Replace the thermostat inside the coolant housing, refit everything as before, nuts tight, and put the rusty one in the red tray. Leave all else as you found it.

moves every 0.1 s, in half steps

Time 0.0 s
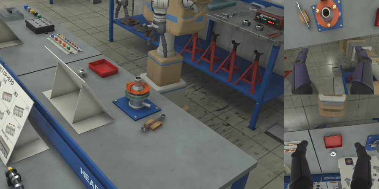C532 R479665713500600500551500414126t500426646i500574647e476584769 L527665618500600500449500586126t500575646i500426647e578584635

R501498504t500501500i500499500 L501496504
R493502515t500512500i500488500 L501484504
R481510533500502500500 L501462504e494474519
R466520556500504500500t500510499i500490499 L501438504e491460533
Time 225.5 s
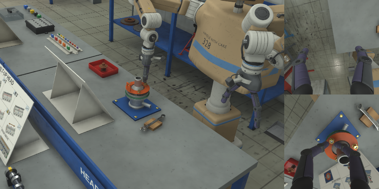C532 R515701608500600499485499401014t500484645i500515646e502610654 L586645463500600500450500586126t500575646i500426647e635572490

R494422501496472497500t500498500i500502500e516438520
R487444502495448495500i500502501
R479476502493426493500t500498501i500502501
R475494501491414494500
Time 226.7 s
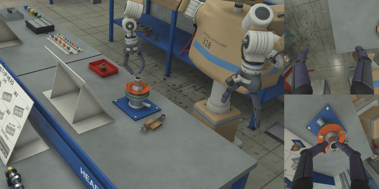C532 R502692606519597486598481502019t500482646i500517647e504604666 L586645463500600500450500586126t500575646i500426647e636572490

R478498500474414505500
R478496500474414507500
R478500500474416507500
R478512500474420507500e492522490
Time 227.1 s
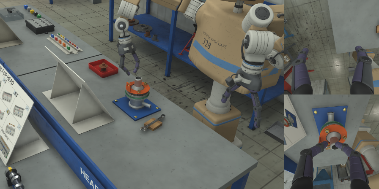C532 R497692606525595482579491560019t500482646i500517647e504603665 L586645463500600500450500586126t500575646i500426647e636572490

R480530500474428507500e488536489
R489552502483456505500
R497566504493482503500
R502556502
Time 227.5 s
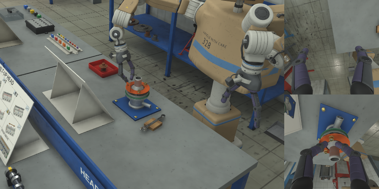C532 R494704606528594480560499580019t500482646i500517647e502611663 L586645463500600500450500586126t500575646i500426647e636572490

R502536500e493534494
R502516502e496522497
Re498512500
R504502503500500500500t500499500
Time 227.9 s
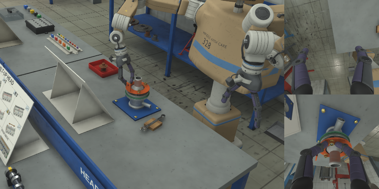C532 R494707605528594480560500580018t500482646i500517647e501615663 L586645463500600500450500586126t500575646i500426647e636572490

hold
hold
Ri500501500
Rt500504500i500495500
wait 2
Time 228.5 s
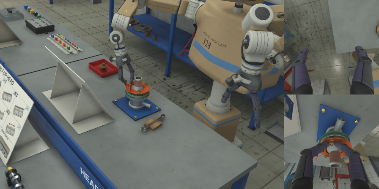C532 R494707605528594479560500580013t500484646i500515646e501616663 L586645463500600500450500586126t500575646i500426647e635572490

Rt500504500i500495500
Rt500504500i500501500
Rt500499500i500499500
Rt500507497i500487495
Rt500515493i500475488
Rt500521490i500468482
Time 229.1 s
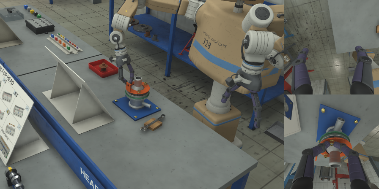C532 R494707605528594480560500580007t500488645i500512646e501616663 L586645463500600500450500586126t500575646i500426647e635572490

R503502505500504500500t500520490
R503502505500508500500
R503502505502514500500
R503502505502518500500
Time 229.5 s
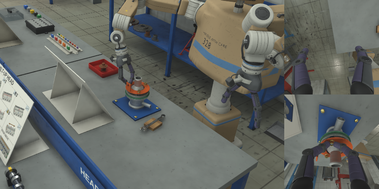C532 R495707605526594478565500576006t500488645i500511646e501616665 L586645463500600500450500586126t500575646i500426647e635572490

R503502505500518500500
R503502505500514500500
R503502505500514500500
R503502505502514500500
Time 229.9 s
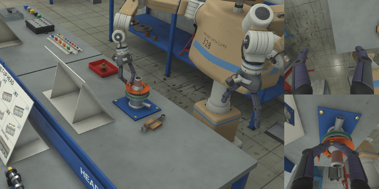C532 R495707605523594475572501569006t500488645i500511646e501617668 L586645463500600500450500586126t500575646i500426647e635572490

R503502505502514500500
R503502505500512498500
R503502505500512498500
R503502505500514500500
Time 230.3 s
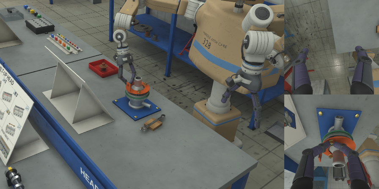C532 R495707605521594473578500563006t500488645i500511646e501618670 L586645463500600500450500586126t500575646i500426647e635572490

R503502505500514500500
R503502505500512500500
R503502505502512498500
R503502505502514498500
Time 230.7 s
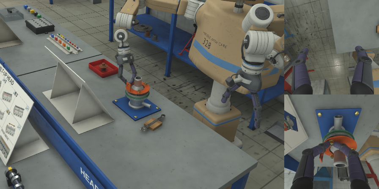C532 R495707605519594472583500556006t500488645i500511646e502618672 L586645463500600500450500586126t500575646i500426647e635572490

R503502505500522500500
R503502505500530500500
R503502505500528498500
R503502505500518498500
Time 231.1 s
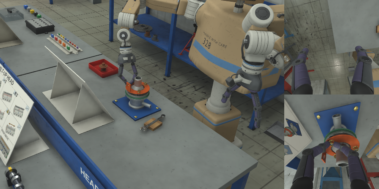C532 R495707605514594468591500540007t500488645i500511646e502619675 L586645463500600500450500586126t500575646i500426647e635572490

R503502505502514500500
R503502505502514500500
R503502505500514498500
R503502505500514498500
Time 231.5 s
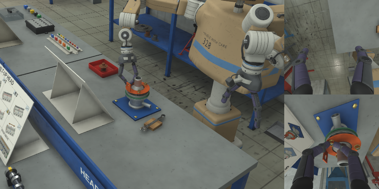C532 R495707605511594467595500532007t500488645i500511646e502620677 L586645463500600500450500586126t500575646i500426647e635572490

R503502505500512500500
R502498502500496500500
hold
hold
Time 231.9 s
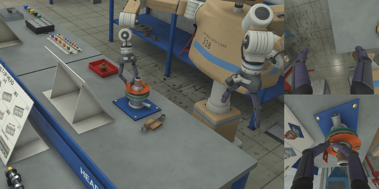C532 R495707606511594467594500533007t500488645i500511646e502620677 L586645463500600500450500586126t500575646i500426647e635572490

hold
R502498502
R502498502500504500500
R502498502500512500500
R502498502500518500500
R502498502500520500500
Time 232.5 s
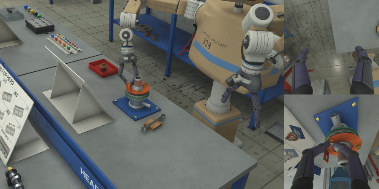C532 R495707605509594467596500527007t500488645i500511646e503620678 L586645463500600500450500586126t500575646i500426647e635572490

R502498502500500500500
hold
hold
hold
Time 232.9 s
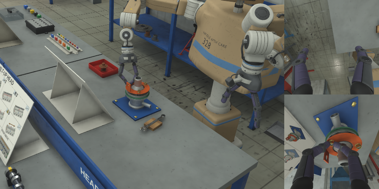C532 R495707606509594467596500527007t500488645i500511646e503620678 L586645463500600500450500586126t500575646i500426647e635572490

hold
Ri500471484
R502496502t500509496i500485494
Rt500499500i500500501
Rt500498500i500502500
R502492500t500497500i500503500
R502474500
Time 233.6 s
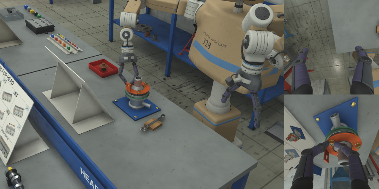C532 R495707606509594467596500527012t500485645i500514646e503620678 L586645463500600500450500586126t500575646i500426647e636572490

R502452500
R507428497503494507500t500499500i500502500
R512420490505484513500t500499500i500502500
R521440478514468523500t500498500i500502500
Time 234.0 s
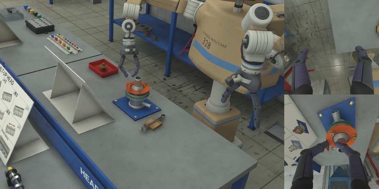C532 R495694605506595468595504531016t500483645i500516646e504613678 L586645463500600500450500586126t500575646i500426647e636572490

R529470467524452533500
R537488457532438541500i500501500e501446376
R542496453538430542500e517444348
R544498452543428541500t500500501e540440335
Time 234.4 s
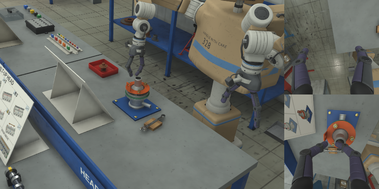C532 R502690597489599488570516569019t500482645i500517646e504602655 L586645463500600500450500586126t500575646i500426647e635572490

R542500455544430535500e558454336
R536516464541440527500e562476355
R528536473533456519500e555506383
R515558489518476510500e530534424
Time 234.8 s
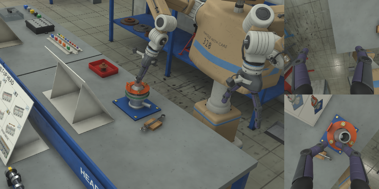C532 R508694589469595508532503595019t500482646i500517646e516597625 L587645462500600500450500586126t500575646i500426647e636572490

R506570499
R502560502500498500500
R502540502
R504518503
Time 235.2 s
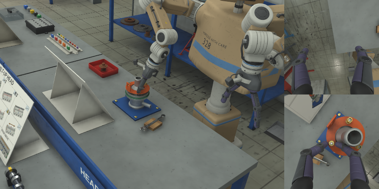C532 R509707588468594510528500596019t500482646i500517646e517605619 L586645463500600500450500586126t500575646i500426647e635572490

hold
R502500502
hold
Ri500501501
hold
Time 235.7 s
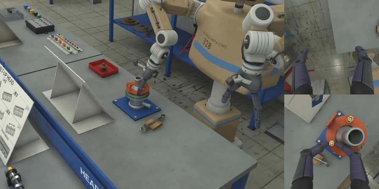C532 R509707588468594510528500596018t500482646i500517646e517606619 L586645463500600500450500586126t500575646i500426647e635572490

Rt500506500i500497501
R499500504i500496501
R497500504t500506499i500496500
Rt500501499i500495500
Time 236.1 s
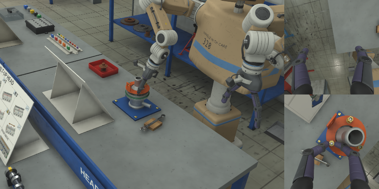C532 R509707588468594510528500596011t500487646i500514647e516606619 L586645463500600500450500586126t500575646i500426647e635572490

Rt500502499i500497500
Rt500509497i500489496
Rt500518492i500478489
Rt500523488i500470483
Rt500521489i500472485
R501500504500504502500
R501502504500508502500t500520490
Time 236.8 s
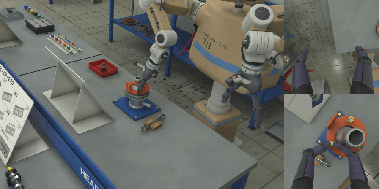C532 R509707588467594510529500596007t500489645i500512646e517606618 L586645463500600500450500586126t500575646i500426647e635572490

R501502504500514500500
R501502504500520500500
R500502502500528500500
R500502502500534500500
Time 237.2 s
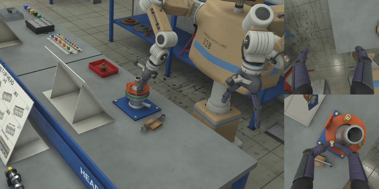C532 R509707588469594514542500591007t500489645i500512646e517607617 L586645463500600500450500586126t500575646i500426647e635572490

R499502504500528500500
R501502504500520500500
R501502504500516500500
R499502504500514500500
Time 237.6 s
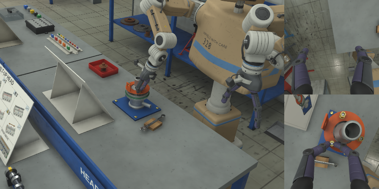C532 R509707588471594519556501583007t500489645i500512646e518609616 L586645463500600500450500586126t500575646i500426647e635572490

R499502504500514500500
R501502504502514500500
R501502504502514500500e508502489
R501498504498496500500
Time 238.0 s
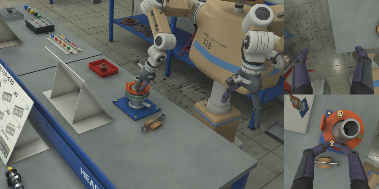C532 R509707588473594521563501577007t500489645i500512646e519609614 L586645463500600500450500586126t500575646i500426647e635572490

R501498504
hold
hold
hold
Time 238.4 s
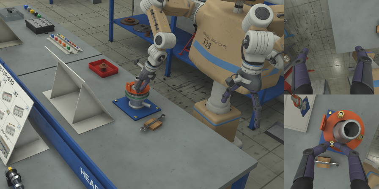C532 R508707588472594519560501580007t500489645i500512646e518608615 L586645463500600500450500586126t500575646i500426647e635572490

R502498502502508500500t500514494i500480491
R502498502500516500500t500508497i500488495
R502498502500518500500
R500498502500518500500t500511495i500484493e508502489
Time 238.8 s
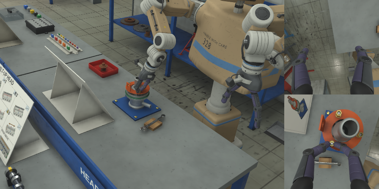C532 R509707588474594522567501574008t500488646i500513646e519609614 L586645463500600500450500586126t500575646i500426647e635572490

R500498502500520500500t500513494i500482491
R500498502500520500500t500511495i500484493
R502498502500520500500t500508497i500487495
R502498502500518500500
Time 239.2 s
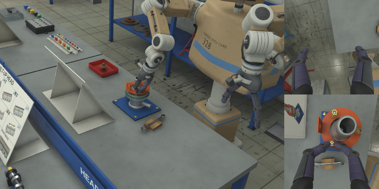C532 R508707588478594526577501564008t500489646i500513646e520610613 L586645463500600500450500586126t500575646i500426647e635572490

R502498502500518500500t500509497
R502500502500520500500t500510496i500485494
R501500504500520500500t500512495i500483492
R501500504500518500500t500513494i500480491
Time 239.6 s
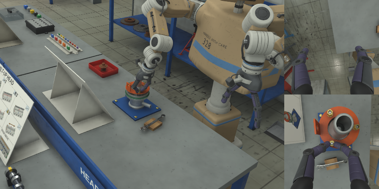C532 R508707588481594529585501553008t500489646i500513646e520611612 L586645463500600500450500586126t500575646i500426647e636572490

R501500504500518500500t500515493i500478489e506504493
R502498502500518500500t500516492i500476488
R502498502500514500500t500518491i500474486
R501498504500510500500t500515493i500478489e505500495
